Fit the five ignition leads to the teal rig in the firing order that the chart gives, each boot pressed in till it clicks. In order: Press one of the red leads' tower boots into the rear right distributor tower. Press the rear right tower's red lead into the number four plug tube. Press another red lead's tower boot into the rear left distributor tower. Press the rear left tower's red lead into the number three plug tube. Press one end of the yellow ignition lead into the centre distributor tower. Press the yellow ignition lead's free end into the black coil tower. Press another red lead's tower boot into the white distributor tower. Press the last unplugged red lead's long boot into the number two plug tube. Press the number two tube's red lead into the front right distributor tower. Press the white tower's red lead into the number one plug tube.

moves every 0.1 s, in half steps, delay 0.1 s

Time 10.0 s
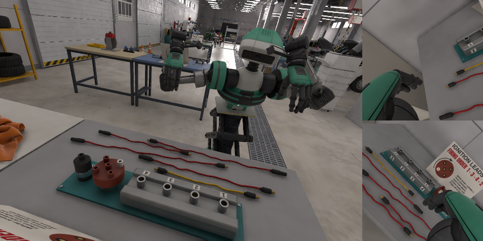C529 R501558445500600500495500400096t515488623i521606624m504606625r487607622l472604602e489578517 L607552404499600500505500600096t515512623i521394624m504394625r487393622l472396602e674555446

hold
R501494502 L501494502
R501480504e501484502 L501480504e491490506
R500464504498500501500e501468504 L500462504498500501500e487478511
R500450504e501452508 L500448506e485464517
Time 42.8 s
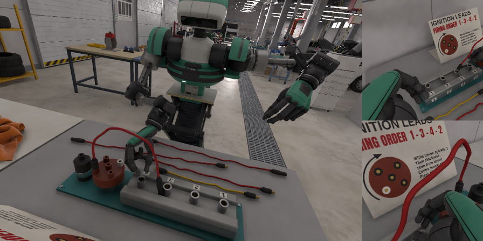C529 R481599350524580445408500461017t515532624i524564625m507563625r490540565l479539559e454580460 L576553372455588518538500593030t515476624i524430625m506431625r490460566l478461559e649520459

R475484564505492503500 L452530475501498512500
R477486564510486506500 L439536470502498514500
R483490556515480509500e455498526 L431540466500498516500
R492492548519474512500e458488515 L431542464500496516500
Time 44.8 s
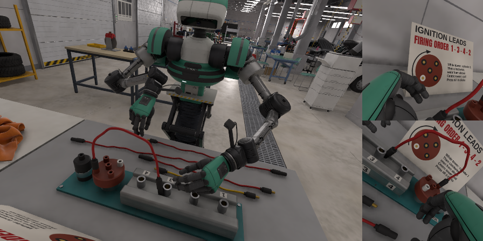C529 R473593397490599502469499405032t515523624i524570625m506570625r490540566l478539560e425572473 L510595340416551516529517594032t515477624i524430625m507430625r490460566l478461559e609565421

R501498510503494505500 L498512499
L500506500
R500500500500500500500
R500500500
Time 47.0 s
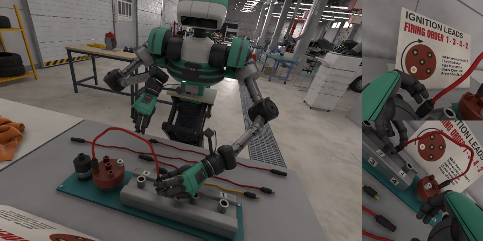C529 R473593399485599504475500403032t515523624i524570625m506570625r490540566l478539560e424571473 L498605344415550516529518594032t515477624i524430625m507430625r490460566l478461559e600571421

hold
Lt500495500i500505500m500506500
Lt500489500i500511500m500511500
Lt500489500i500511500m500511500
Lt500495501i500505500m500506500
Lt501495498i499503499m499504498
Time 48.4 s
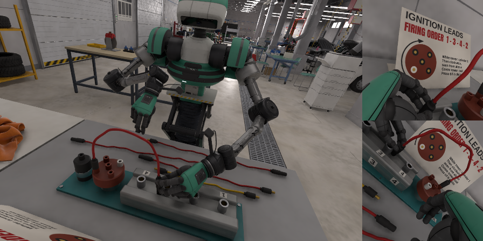C529 R473593399485599504475500403032t515523624i524570625m506570625r490540566l478539560e424571474 L498605344415550516529518594009t516465623i524439625m504441625r490460561l479460555e600571421

Lt501477491i497517494m503514494l500499498
Lt499481493i495514495m502511495r500499498l500499498
Lt500484495i496511496m498510496l500499498
Lt501486496i497508497m498508497r499499498
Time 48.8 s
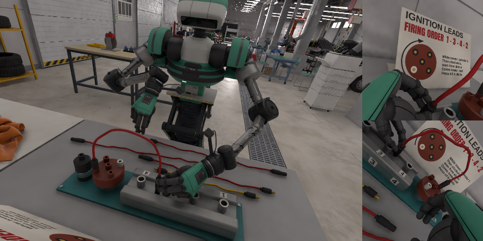C529 R473593399485599504475500403032t515523624i524570625m506570625r490540566l478539560e424571474 L498605344415550516529518594010t514466623i525441625m508441626r490459558l478459552e600571421

Lt502488496i499507497m499507497l500499499
Lm499506497r499498499
hold
Lt502484494i498509497m499508496r500499500
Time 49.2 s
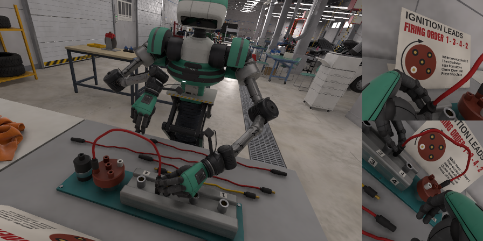C529 R473593399485599504475500403032t515523624i524570625m506570625r490540566l478539560e424571474 L498604344415550516529518594011t514467624i524440625m507441626r490458556l478458551e600571421

Lt503480492i498511496m499510495
Lt503478492i497512496m499511495
Lt504477491i497513495m499512494
Li497514495
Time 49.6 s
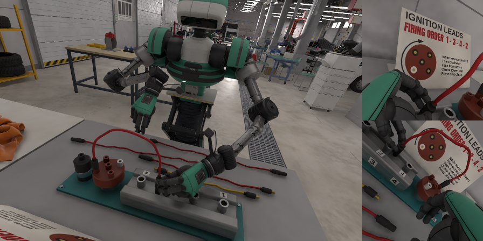C529 R473593399485599504475500403032t515523624i524570625m506570625r490540566l478539560e424571474 L498604344415550516528518594010t514466623i524440625m506441625r490457556l478458551e600571421

Lt502488496i499507498m500506497
Lt500501500i501500500m501500500
Li501499500m500499500
Lt500501500i500498500m500498500
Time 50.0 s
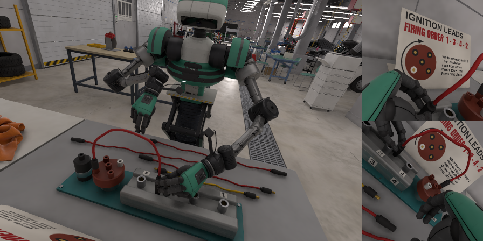C529 R473593399485599504475500403032t515523624i524570625m506570625r490540566l478539560e424571474 L498604344415550516529518594011t514467624i524440626m506441625r490457556l478458551e600571421

Lt500502500i500498500m500497500
Lt500503500i500498500m500497500
Lt500506500i500495500m500493500r500501504l501502502
Ll500501503
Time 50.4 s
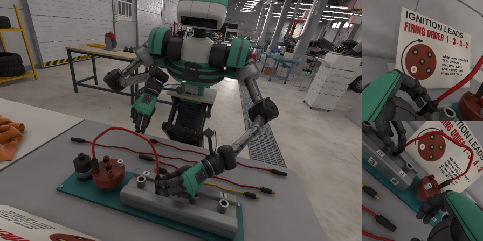C529 R473593399485599504475500403032t515523624i524570625m506570625r490540566l478539560e424571473 L498605344415550516529518594017t514469624i524437626m507438626r490457556l478458551e600571421

Lt501503501r500503504l501502506
Lr500501505l500501504
L498500500r500501505
L496500501r500500504l500500502
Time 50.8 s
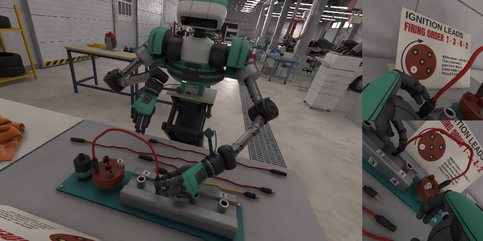C529 R473593399485599504475500403032t515523624i524570625m506570625r490540566l478539560e424571473 L498605344415550516529518594026t515474624i524433626m506432626r490460561l478460556e600571421

L496500501
L498500500l501500502
Lr500500501
hold
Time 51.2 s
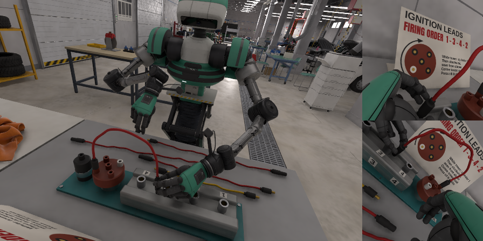C529 R473593399485599504475500403032t515523624i524570625m506570625r490540566l478539560e424571473 L497605344415550516529518594026t515474625i524433626m506432626r490460565l479460559e599571421

hold
Lt500494500i500506500m500506500
hold
Lt500494500i500506500m500506500
Lt500495500i500505500m500506500
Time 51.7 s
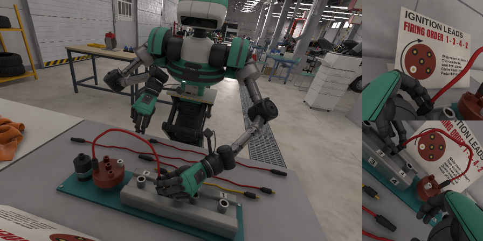C529 R473593399485599504475500403032t515523624i524570625m506570625r490540566l478539560e424571474 L497605344415550516529518594017t515469625i524437626m507437626r490460566l479460559e599571421

Lt501491497i499505498m500505498
Lt503474490i498513495m499511494r500500497l500500498
Lt505463482i497518492m499517490
Lt504466484i497517493m499516492r500500497l501500497
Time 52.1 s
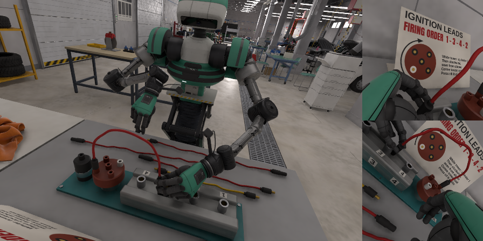C529 R473593399485599504475500403032t515523624i524570625m506570625r490540566l478539560e424571474 L497605344415550516529518594012t515467624i524440625m507439625r490460565l479460558e599571421

Lt504465483i496517493m498517492r500500497
Lt504466483r500500497l501499498
Lt504468484m498516492r500500497l500500498
Lt504470485i497516493m499515492r500500497l500500498
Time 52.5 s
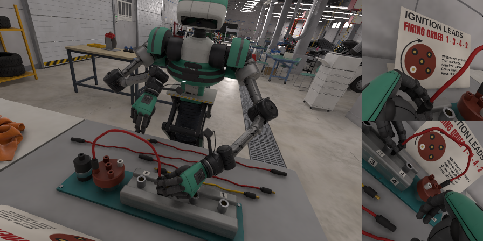C529 R473593399485599504475500403032t515523624i524570625m506570625r490540566l478539560e424571474 L497605344415550516529518594011t515466624i523439625m506439625r490460561l479460555e599571421

Lt503471486l500500498
Lt503470486r500499497l500499498
Lt504466483i498519492m500517491l500499498
R502502500 L500496502t505463480i498521491m500519490
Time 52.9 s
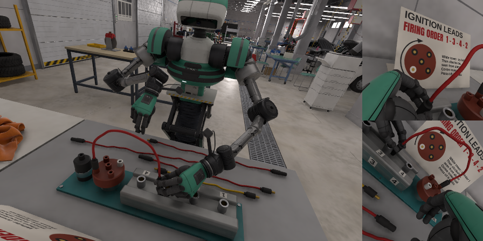C529 R473593399485599504475500403032t515523624i524570625m506570625r490540566l478539560e424571474 L497605344415550516529518594011t515466623i523439625m505439625r490460558l479459552e599571421

R503508497 L500490502501498498500r500499499l500499499
R509518494 L499480504505496495500
R512530489 L495466505509494494500t504467484i494517493m506517492r500499499e527438468
R515540486 L487460507510494491500t502471487i494516494m506515493r499499499e522414457
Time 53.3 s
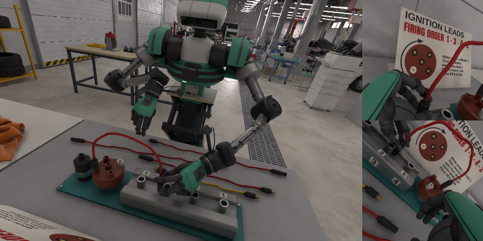C529 R474596398485599504475500403032t515523624i524570625m506570625r490540566l478539560e425572473 L497602345416552516527515595008t516464623i527441625m500441624r490459556l478458551e601568419

R516544483 L481460507510494489500t502471486i494517493e510394452
R516544481 L479462507512492489500t501469485m499517491r500499499e496384452
R514542484 L479466505512492491500t499474488i496513494m499514493e489406464
R513538486 L477470506512494491500t500472488i497515494m499515493e487458483
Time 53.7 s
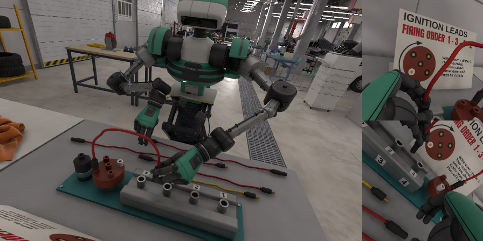C529 R478605395485599504475500403032t515523624i524570625m506570625r490540566l478539560e428574473 L493594346419556516524507597009t517464623i524441625m506439625r490458556l478458551e604548410

R512530489 L479480505509494494500t499474488i498514494m500514493
R508518492 L486486503505496495500t499480492i498510496m500512495
L493494504503498497500
Lt499479491i497510496
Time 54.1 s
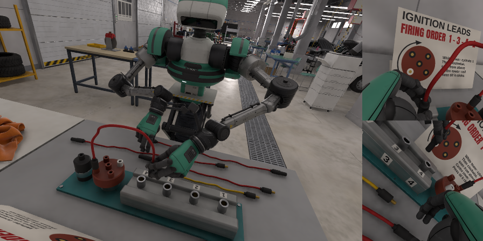C529 R480610393485599504475500403032t515523624i524570625m506570625r490540566l478539560e430576472 L489591347421559517521501598009t516465623i524441625m506439625r490457555l478458551e602543408

Lt499478491i498511496m500513494
L500498500
Lt500476490i497512495m500514493
hold
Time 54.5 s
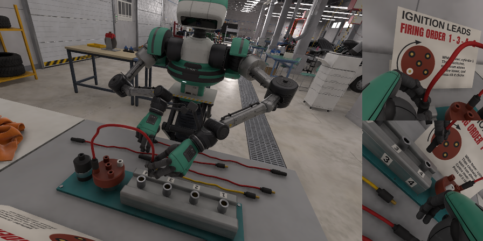C529 R480610393485599504475500403032t515523624i524570625m506570625r490540566l478539560e430576472 L489591347421559517521500598009t515465623i524442625m505439625r490457555l478458551e601543408

L498500500
L491504504499500504500
R500500500 L483510506500500506500t500475489m500515493
L474520511501500510500i498512495
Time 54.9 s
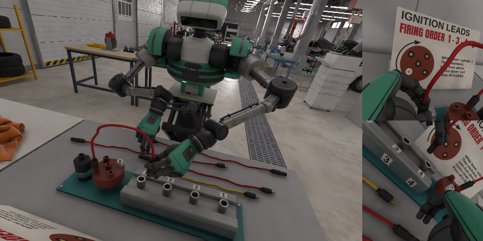C529 R480610393485599504475500403032t515523624i524570625m506570625r490540566l478539560e430576472 L488591348420557517521501598009t515465623i523442624m505439625r490457555l478458551e601544408

L469524510501498510500
L471524509500498506500t501472488i498513495m500516492
L479516507t500474489i498512496m500515493
L489508505
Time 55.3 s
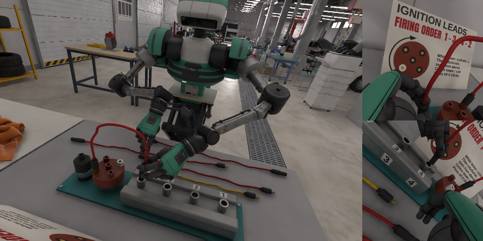C529 R479610393485599504475500403032t515523624i524570625m506570625r490540566l478539560e430576472 L482595350417553517521502598009t515465623i523442624m506439625r490457555l478458551e597551409

Lt500475489
Lt500476490
Li498510495m500514493
L500500500t500477491i498510496
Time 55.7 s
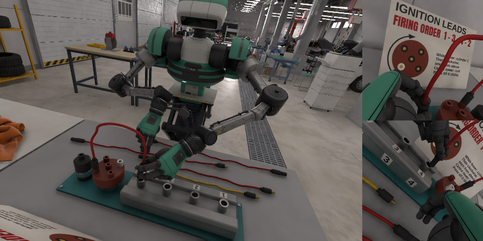C529 R480610393485599504475500403032t515523624i524570625m506570625r490540566l478539560e430576472 L481596350417553516520502598009t514465623i523442625m506439625r490457555l478458551e596553409

L502504500t500478491
L502506500
L506508499t501476490
L508506498
